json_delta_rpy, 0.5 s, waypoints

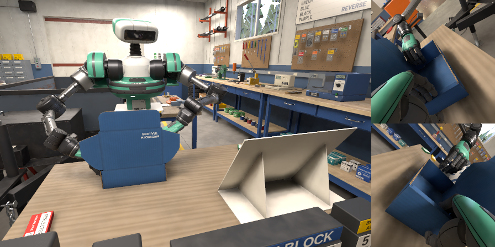R 492 -146 829, 11 28 -95, 2 96 29, 15, tips 15 34 123, 21 63 125, 4 65 125, -12 65 121, -27 67 109. L 461 107 893, 0 -3 -100, -6 100 -3, 31, tips 15 -25 124, 21 -72 126, 4 -69 125, -12 -70 121, -27 -72 109. Base. Camera 1259 0 1252, -93 22 -29, 23 97 0

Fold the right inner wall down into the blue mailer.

{"right": {"position": {"x": 1.3, "y": -0.3, "z": 0.4}, "rotation": {"roll": 0.3, "pitch": 0.0, "yaw": -0.3}, "grip": 0.00, "thumb": {"thumb_x": 2.2, "thumb_y": 25.0, "thumb_z": -10.1}, "index": {"index_x": 0.0, "index_y": -16.5, "index_z": -5.9}, "middle": {"middle_x": 0.5, "middle_y": -7.6, "middle_z": -3.1}, "ring": {"ring_x": -0.1, "ring_y": -5.9, "ring_z": -1.1}, "little": {"little_x": -0.1, "little_y": -3.2, "little_z": 0.1}}, "left": {"position": {"x": -0.8, "y": 1.2, "z": -7.4}, "rotation": {"roll": 0.9, "pitch": 0.2, "yaw": 0.0}, "thumb": {"thumb_x": 0.1, "thumb_y": 0.1, "thumb_z": 0.0}, "index": {"index_x": 0.5, "index_y": 1.3, "index_z": 0.0}, "ring": {"ring_x": 0.0, "ring_y": -0.1, "ring_z": 0.0}, "little": {"little_x": -0.2, "little_y": 0.7, "little_z": 0.0}}}
